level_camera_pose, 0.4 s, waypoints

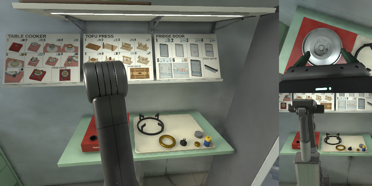R -181 483 720, -19 92 35, 88 0 48, 107. Base. Head -5 24. Camera 619, 0 41 91, 100 0 0
R455621430481592535588500548107 B500500500 E500500

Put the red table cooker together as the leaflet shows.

R492625420486592537594500534110
